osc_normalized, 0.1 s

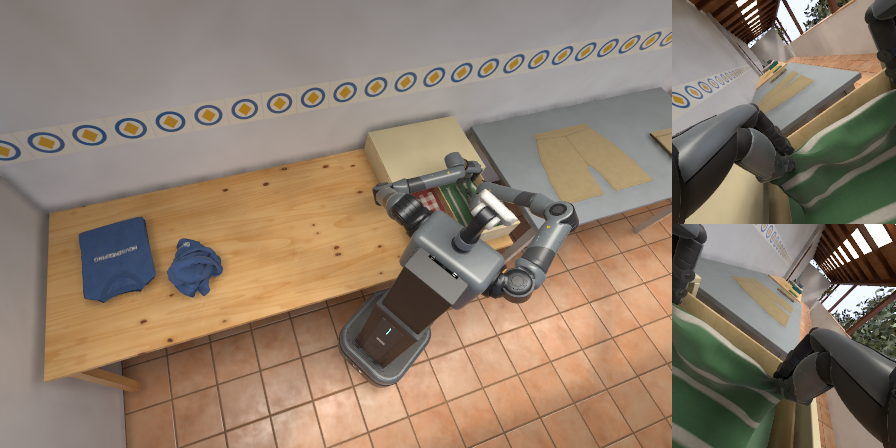R 555 -3 947, 23 -11 -97, 85 -46 26, 0, tips 14 34 124, 24 48 124, 6 53 126, -13 47 121. L 649 163 949, 22 -14 -96, -84 47 -26, 2, tips 15 -32 124, 24 -50 125, 6 -50 126, -13 -49 121. Base. Camera -684 2 2379, 41 28 -87, 67 -74 8

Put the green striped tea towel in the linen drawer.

[0.026, -0.013, -0.028, -0.008, -0.009, 0.001, 1.00, 0.000, 0.000, 0.000, 0.000, 0.000, 0.000, 0.000, 0.000, 0.000, 0.000, 0.000, 0.000, 0.026, -0.013, -0.031, -0.005, -0.008, 0.000, 1.00, 0.000, 0.000, 0.000, 0.000, 0.000, 0.000, 0.000, 0.000, 0.000, 0.000, 0.000, 0.000, 0.000, 0.000, 0.000]
